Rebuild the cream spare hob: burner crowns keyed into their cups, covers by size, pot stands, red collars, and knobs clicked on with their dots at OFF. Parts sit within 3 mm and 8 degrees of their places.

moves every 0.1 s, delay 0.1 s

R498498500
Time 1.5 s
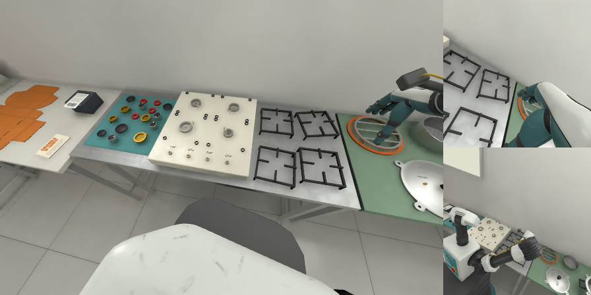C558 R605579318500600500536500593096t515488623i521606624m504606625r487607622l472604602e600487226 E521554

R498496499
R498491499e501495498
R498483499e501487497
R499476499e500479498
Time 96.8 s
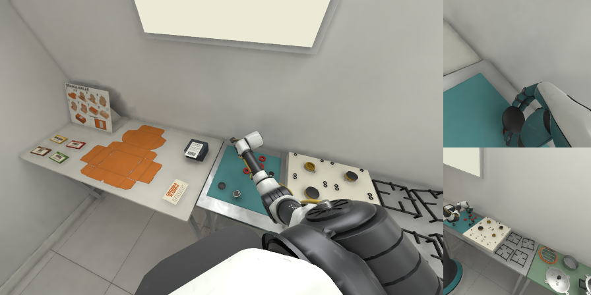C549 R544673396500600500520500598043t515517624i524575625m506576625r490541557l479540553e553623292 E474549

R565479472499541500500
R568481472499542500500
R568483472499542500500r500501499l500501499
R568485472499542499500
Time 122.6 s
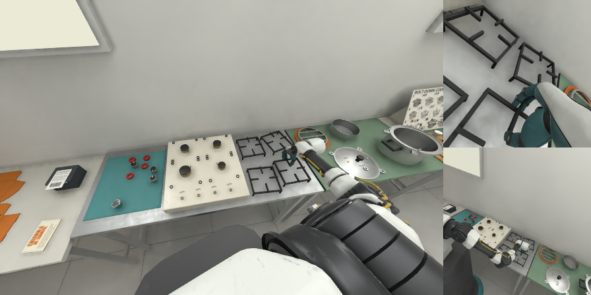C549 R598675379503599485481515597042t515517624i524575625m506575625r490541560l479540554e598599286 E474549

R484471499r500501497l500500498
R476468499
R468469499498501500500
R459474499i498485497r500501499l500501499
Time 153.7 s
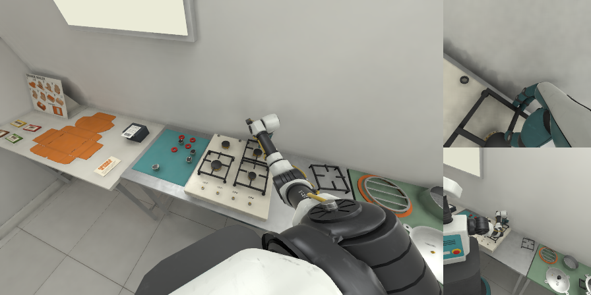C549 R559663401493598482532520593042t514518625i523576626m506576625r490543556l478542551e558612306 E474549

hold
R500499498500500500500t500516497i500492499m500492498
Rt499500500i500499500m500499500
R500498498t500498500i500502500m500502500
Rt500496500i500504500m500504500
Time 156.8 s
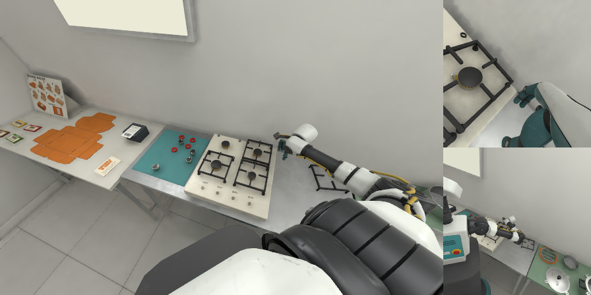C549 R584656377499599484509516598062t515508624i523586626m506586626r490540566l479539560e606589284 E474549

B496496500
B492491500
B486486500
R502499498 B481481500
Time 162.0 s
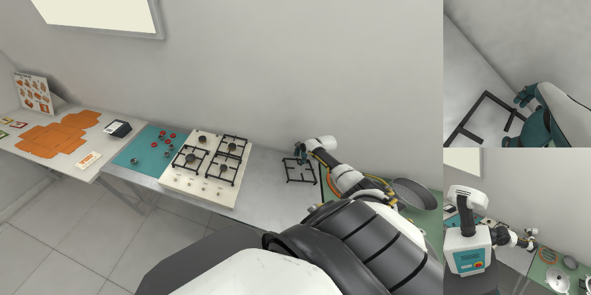C549 R614675380499599484509516598062t515508624i523586626m506586626r490540566l479539560e599597288 E474549

R499508499
R499507499
R499504499
hold
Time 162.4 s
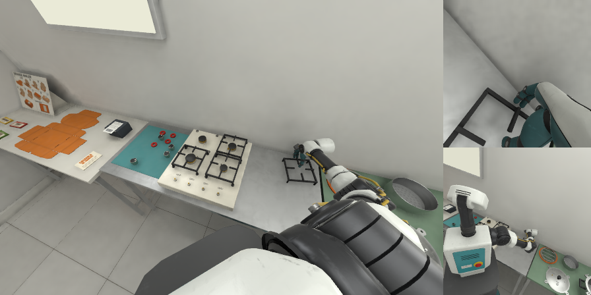C549 R615679380499599484509516598062t515508624i523586626m506586626r490540566l479539560e596600289 E474549

hold
hold
R498497499t500505500i500496500m500495500
hold
R499497499t500505500i500496500m500495500
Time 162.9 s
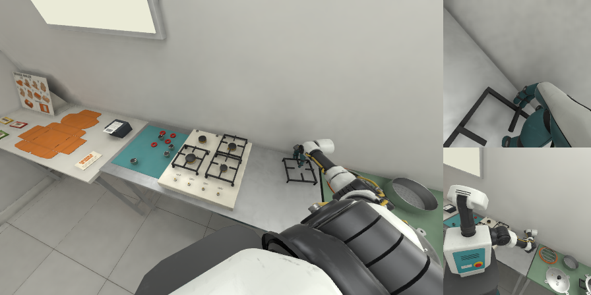C549 R614678380499599484509516598054t515512624i523582626m506581626r490540566l479539560e596600289 E474549

Rt500504500i500496500m500495500
Rt500504500i500495500m500495500
Rt500504500i500495500m500495500
Rt500504500i500495500m500499500
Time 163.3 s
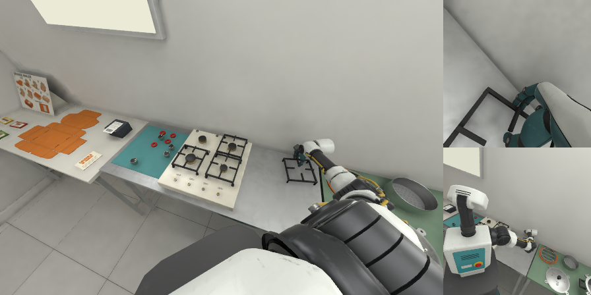C549 R615678380499599484509516598046t515516624i523578626m506577626r490540566l479539560e596600289 E474549

Rt500504500i500499500
Rt500505499i500497499m500496498l500500499
Rt501517497i499491498m500490497r500500497l500500498
R499497499t502527493i499485497m500485495l501500497
R498495499t502529493i499484497m500484496r500500497
R498494499t502529492i499484497r500500497l501501497
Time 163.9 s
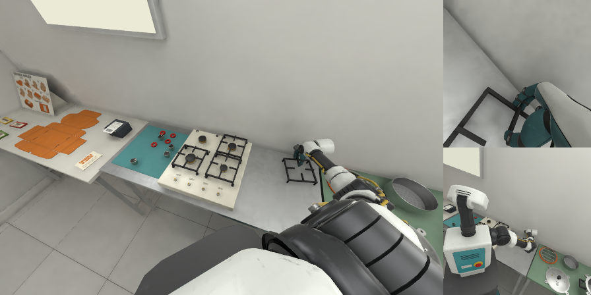C549 R614678379499599484509516598042t515518624i524576625m506576625r490540563l479539557e596599289 E474549

R497492499m499484496r500500497
R494489499t502530492m499485496r500500497l500500498
R490484500r500500497l500500498
R483478500
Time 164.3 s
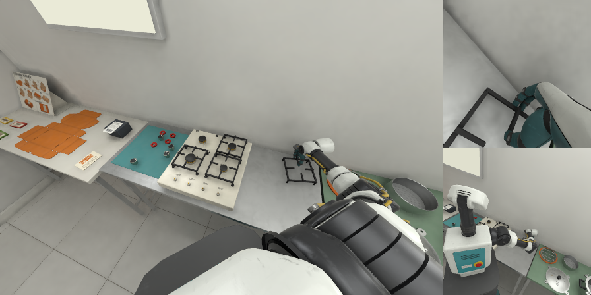C549 R612676379499599485509515598043t515517625i524575625m506575625r491540560l479539554e598598287 E474549

R477472501499500500500t503531491r500501497l500501498
R469468501
R464466502
R459465502499499500500r499501499l500501499
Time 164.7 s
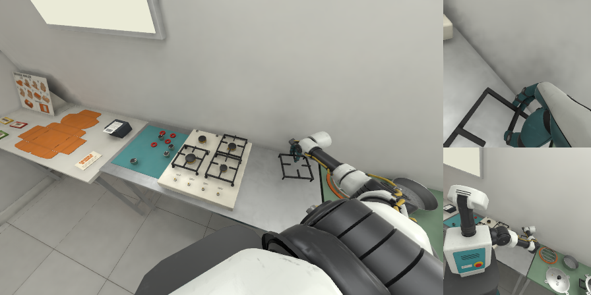C549 R600664381499599485509515598042t516518624i524575625m506575625r491541557l479540552e603593285 E474549

R456465502
R455467502
R456469502r500501499l500501499
R460473502
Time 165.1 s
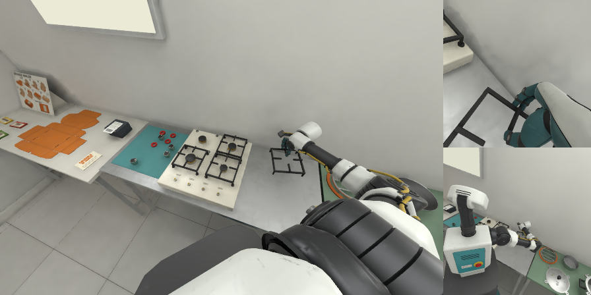C549 R584653382499599485508515598042t516518624i524575625m506575625r490542556l478542551e603591286 E474549

R464475502
R471481501
R478485501
R487490500
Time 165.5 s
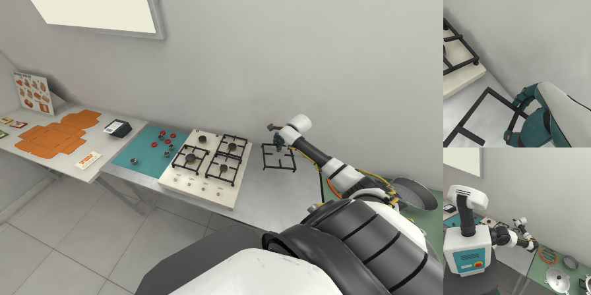C549 R574647382499599484508516598042t516518624i524575625m506575625r490542556l478542551e599597288 E474549

R493493500
R496496499
R498497499498499500500
hold
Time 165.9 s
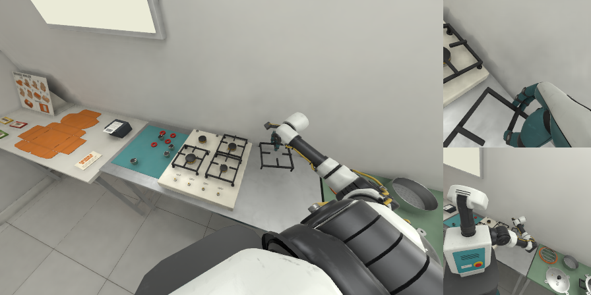C549 R572647382499599484508516598042t516518624i524575625m506575625r490542556l478542551e597598289 E474549

hold
hold
hold
hold
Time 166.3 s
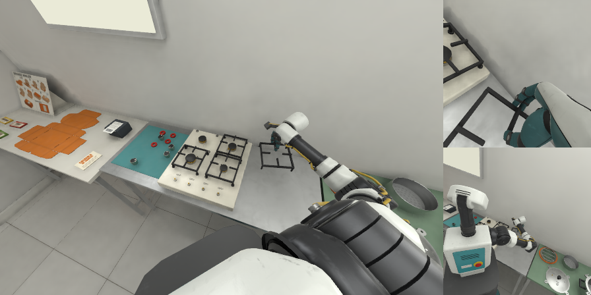C549 R573647382499599483508517598042t516518624i524575625m506575625r490542556l478542551e597598289 E474549

hold
hold
B501501499
B505506498
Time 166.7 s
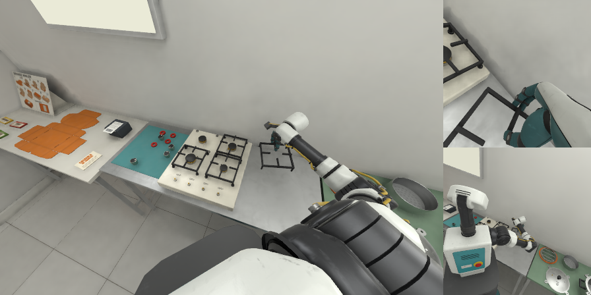C549 R572647383499599483508517598042t516518624i524575625m506575625r490542556l478542551e597598289 E474549

R499497499 B510513496
B515520493
Rt501530491r500501500 B520526490
B526532488
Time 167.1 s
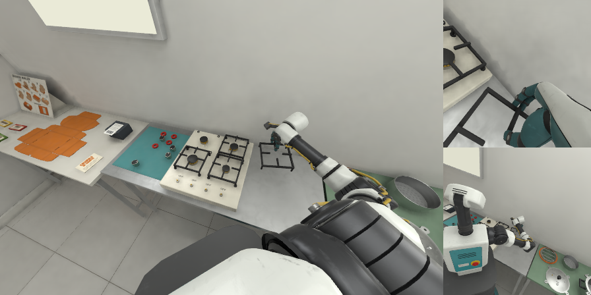C549 R572647382499599483508517598042t516518624i524575625m506575625r490542556l478542551e595598289 E474549

B530538486
B534543484
B537546483
B540550481
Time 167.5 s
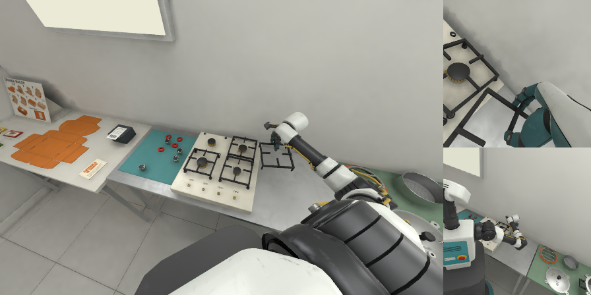C549 R572646382499599483507517598042t515518624i524575625m506575625r490543556l478542551e597598289 E474549

B542554480
B544556479
B546557479
B546557478
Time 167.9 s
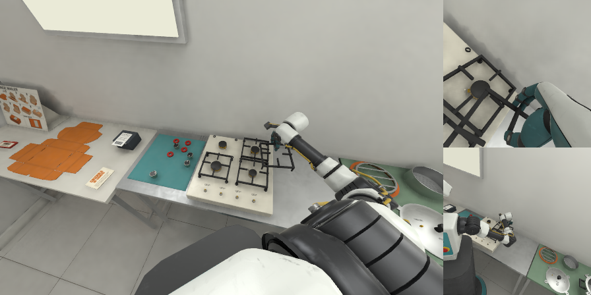C549 R573646383499599483508517598042t515518624i524575625m506575625r490543556l478542551e601598290 E474549

B545556479
B545557479
R499497499 B543554480
B541551481
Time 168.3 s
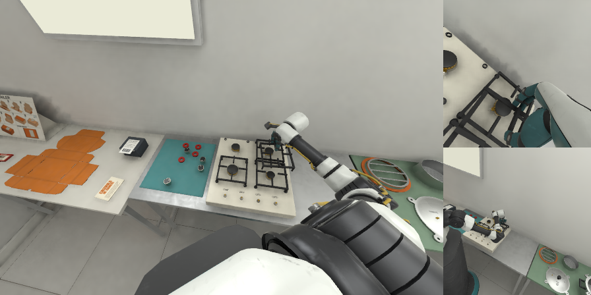C549 R573647382499599483508517598042t515518624i524575625m506575625r490543556l478542551e601598289 E474549

B538547482
B534543484
B530538486
B527534488
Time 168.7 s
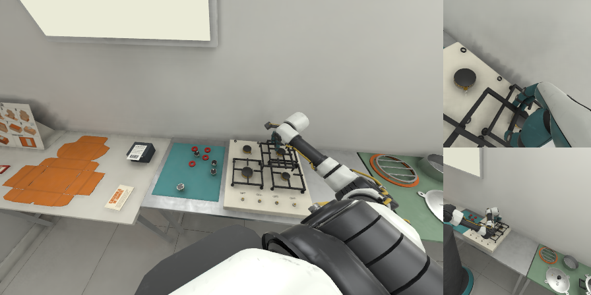C549 R574647382499599483508517598042t515518624i524575625m506575625r490543556l478542551e598598289 E474549

B522527490
B516521492
B511514494
B505507497
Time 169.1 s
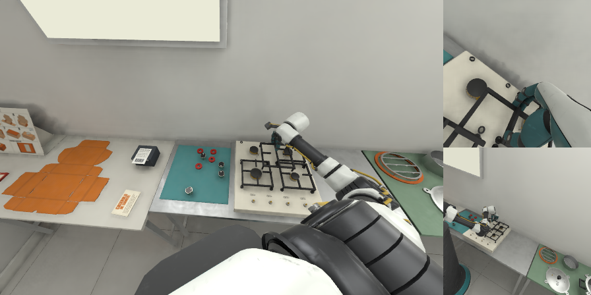C549 R574647382500599483508517598042t515518624i524575625m506575625r490543556l478542551e599597289 E474549

hold
hold
hold
hold
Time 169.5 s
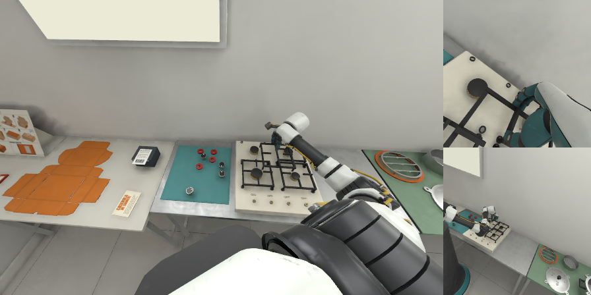C549 R573647382499599483508517598042t515518624i524575625m506575625r490543556l478542551e597598289 E474549

hold
hold
hold
hold
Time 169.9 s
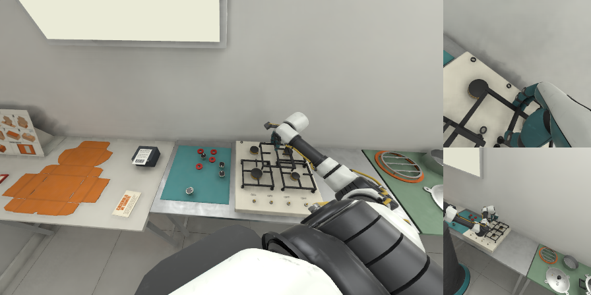C549 R573647382499599483508517598042t515518624i524575625m506575625r490543556l478542551e598598289 E474549

hold
R497496501
R495496504
R490496509t503531491m500486496
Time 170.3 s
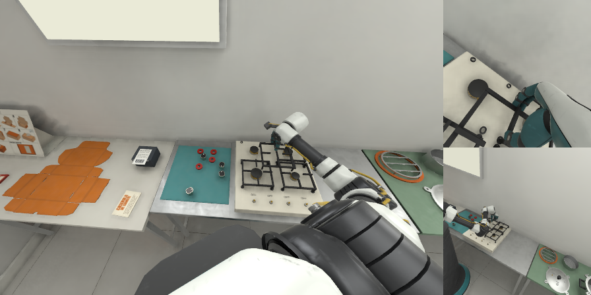C549 R572647384499599483508517598042t515518624i524575625m506575625r490543556l478542551e596599290 E474549

R486497515
R479497523
R474498529499500500500
R470499533
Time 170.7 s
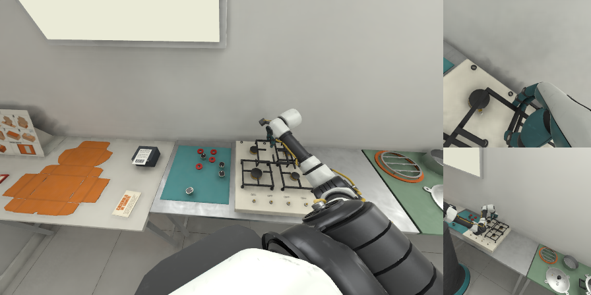C549 R564647393499598483508517598042t515518624i524575625m507576625r490543556l478542551e581608297 E474549

R469501534
R471503531499499500500
R475503526
R482503519499500500500
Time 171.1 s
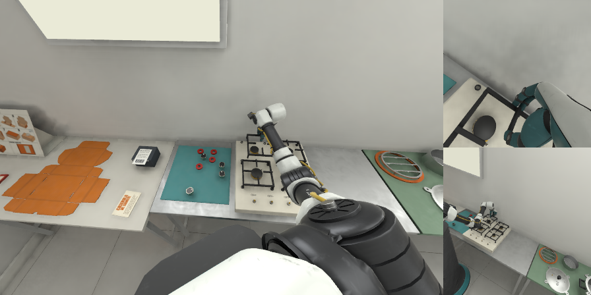C549 R555649403499598482507518598042t515518624i524575625m507576625r490543556l478542551e561609308 E474549

R489502512
R494501506
hold
R499498499
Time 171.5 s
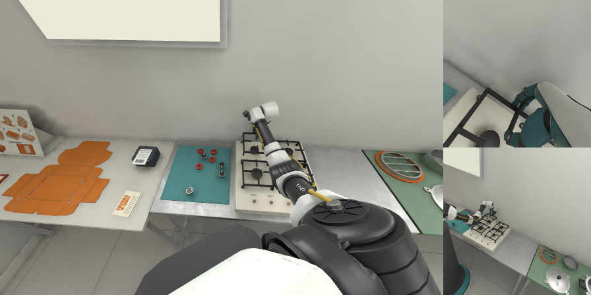C549 R552651407499598481507519598042t516518624i524575625m507576625r490543556l478542551e555607312 E474549

hold
hold
hold
R499500498
R499504498
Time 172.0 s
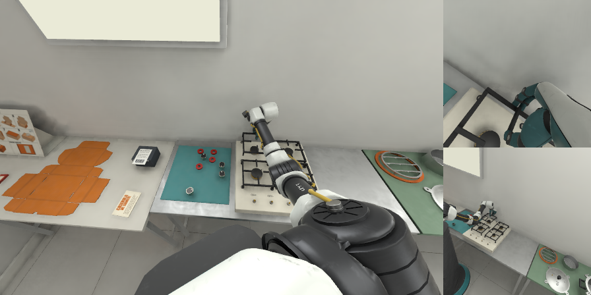C549 R552651407499598482507518598042t515518624i524575625m507576625r490543556l478542551e555607312 E474549

R499510498
R499513498499500500500
R499514498498500500500
R499513498
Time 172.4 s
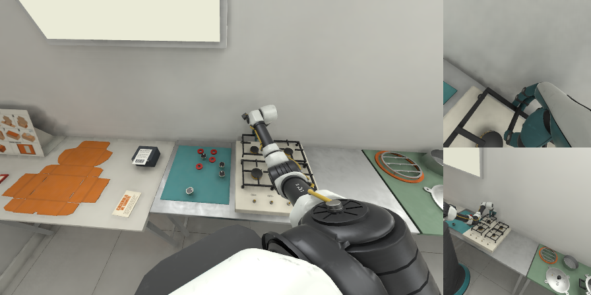C549 R552656407499598481507519598042t515518624i524575625m507576625r490543556l478542551e553608312 E474549

R499510498
R499507498
R499503498
R500501499
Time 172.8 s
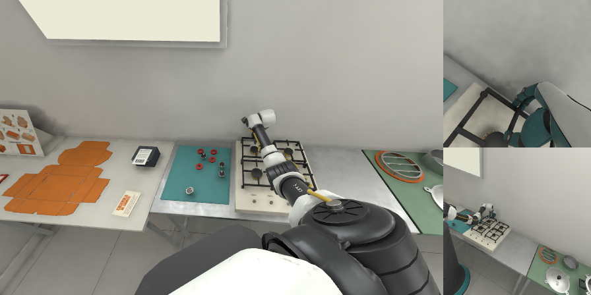C549 R551661407499598480507520598042t515518624i524575625m507576625r490543556l478542551e552608312 E474549

R500500499
R500499499
R499499498
R499499498
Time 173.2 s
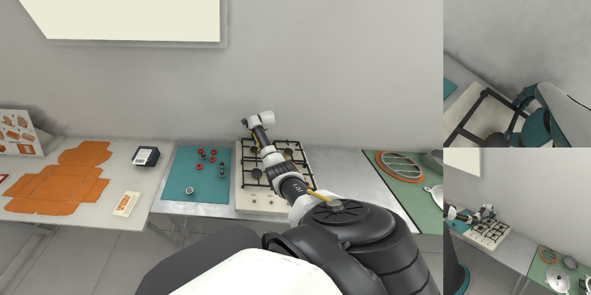C549 R551663407499598480507520598042t515518624i524575625m507576625r490543556l478542551e552608312 E474549

R499500498
R500499499
hold
R500498498
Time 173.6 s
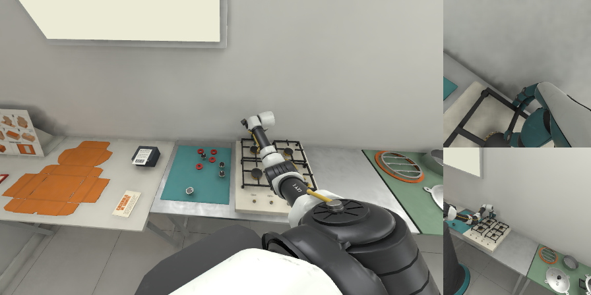C549 R551664407499598481507519598042t515518624i524575625m507575625r490543556l478542551e551608312 E474549

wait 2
R500498498500500500500t502516497i499492499m500493499
Rt499500500i500499500m500499500
Rt500498500i500502500m500502500
Rt500496500i500504500m500504500
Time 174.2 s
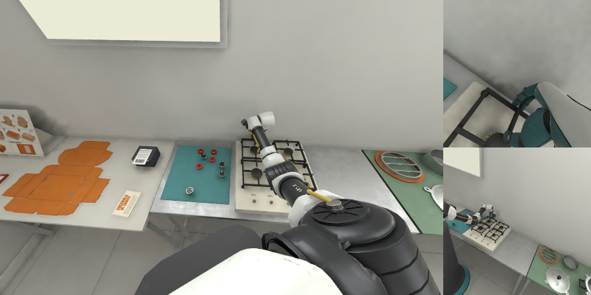C549 R552664407499598481507519598045t516516625i524576625m507576625r490543556l478542551e552608312 E474549

Rt500490500i500511500m500511500r500499502l500499501
R499497498i500510500m500510500r500500504l500500503
R499494498t500495500i500505500m500505500r500499504l500499504
R498491498r500497504l501497504
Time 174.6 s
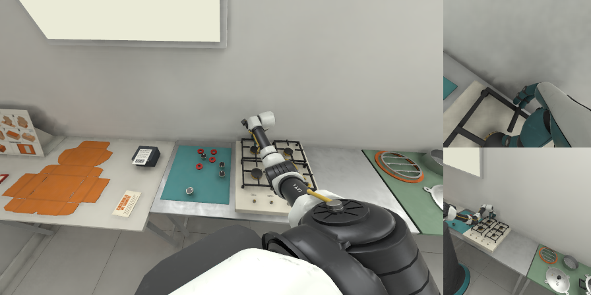C549 R551663407499598481507519598065t515507625i524587625m507587625r490543559l478541554e552608312 E474549

R496486497500499500500t500502500i500498500r500497504l501498505
R490481496501498500500r500499505
R478479492502495499500
R463482488503492499500r500500502l500500502
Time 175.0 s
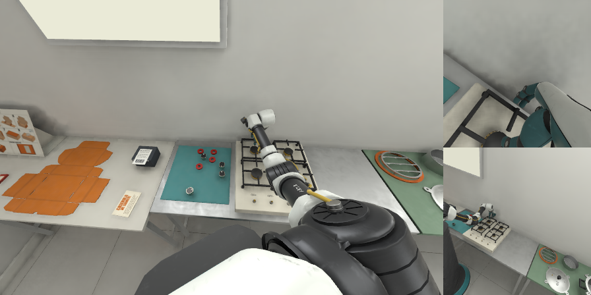C549 R548658406500598482504518598061t515508625i524585625m507586625r490540565l479539558e552610310 E474549

R448490483504488500500r500500501
R437499480505485501500
R432509478506484501500
R431516478506484501500
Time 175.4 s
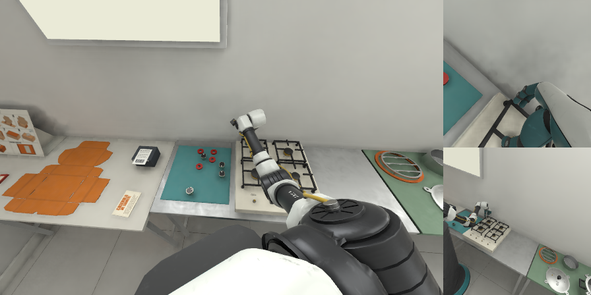C549 R529656401502599487489513599061t515509625i524585625m507586625r490540566l478539560e543617303 E474549

R433521478506485501500
R434525479505485501500
R438527481505486502500
R444527482505487502500
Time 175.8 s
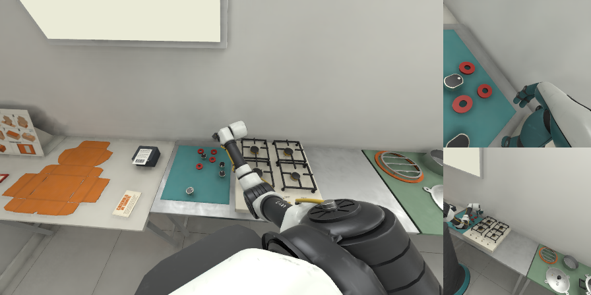C549 R504665393503600495469506595061t515509625i524585625m507586625r490540566l478539560e529622295 E474549

R455525485504490502500
R467519489503492501500
R481512493
R491505496501498501500
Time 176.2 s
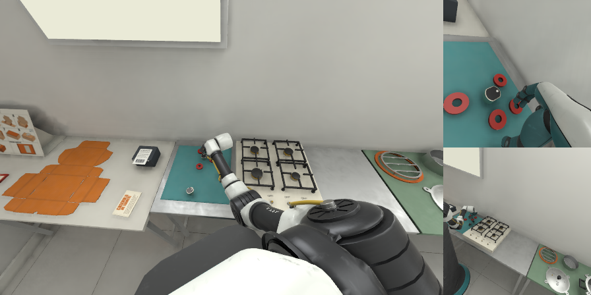C549 R488674388501600500457501590061t515509625i524585625m507586625r490540566l478539560e521622291 E474549

R497501498
hold
hold
R500498499
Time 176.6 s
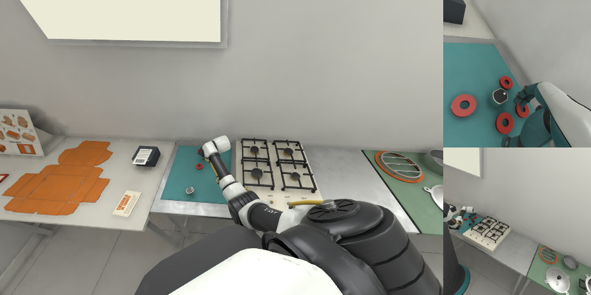C549 R487676388500600500456500590061t515509625i524585625m507586625r490540566l478539560e521622291 E474549

hold
Rt499499500i499501500m500499500
Rt500495501i498506501m499488496
Rt500488500i495513500m498467479
Rt500483499i494515500m499461461
Rt500484498i494514498m501473456
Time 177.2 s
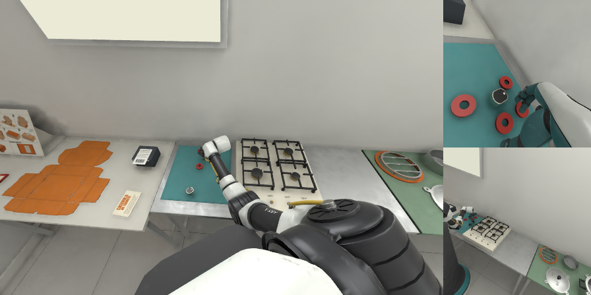C549 R487676388500600500456500590063t515498625i519597626m505554606r490540566l478539560e521622291 E474549

Rm501489470
hold
Rm500499496
Ri499501500m500500498
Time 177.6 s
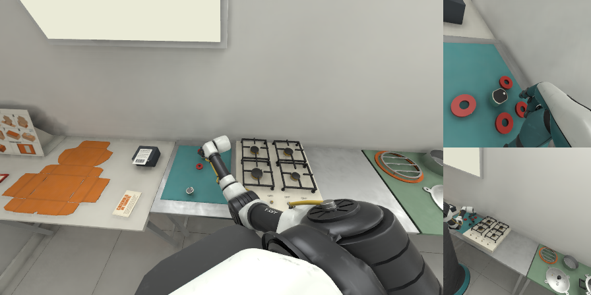C549 R487676388500600500456500590071t515488623i516605624m506543575r490540566l478539560e521622291 E474549

R500499499t500515501i499489501
R500500499t500516500
R500501499t500515498i500486499
Rt500510493i500487490
R499500498t500511486i500487484
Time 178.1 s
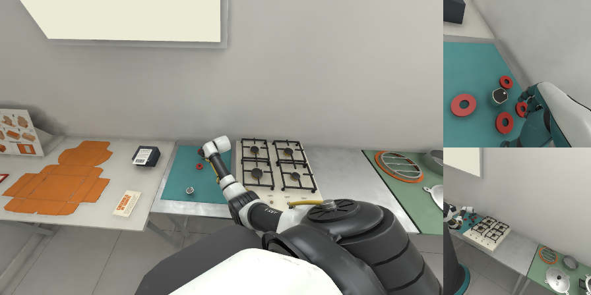C549 R487676388500600500456500590047t515505623i515591624m506544574r490540566l478539560e521622291 E474549

R499501498t501510494i500494498
R500503498t500511497i501491499m500500497r500500498l500500498
R500506499t500501495i501499496m501500500r500500501l501500500
R500510499t500504495i501494495m500500499r500500499l501500499
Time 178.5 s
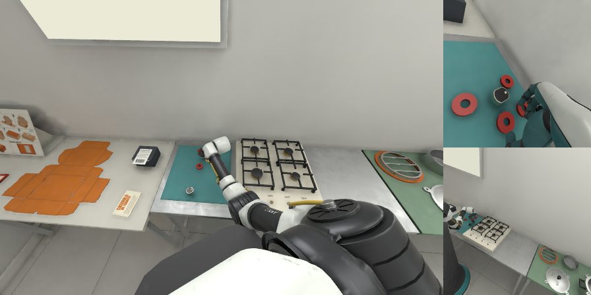C549 R487678388500600500456500590026t516518614i516576615m506544573r490540565l479539559e521622291 E474549

R499514499t500510494i501491495m500500497r500501498l500501498
R500517499t499498501i499501500m500500501r500500501l500500501
R499516499t500502501i500497498m500500499r500500499l500500499
R500514499t500493498i499507496m500500503r500500502l500500502
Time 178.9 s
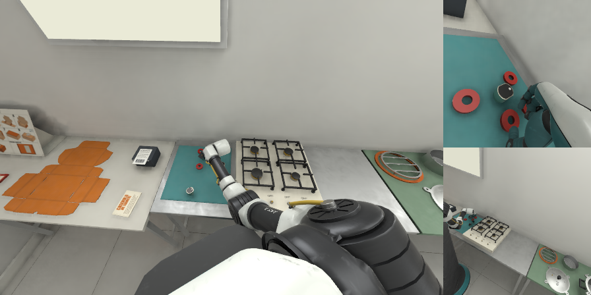C549 R487684388500600500456500590022t515521610i516573611m506543572r490540565l479539558e521622292 E474549

R499509499t500494498i499505498l500500501
R500505499i499506500
R500501499
Ri500501500
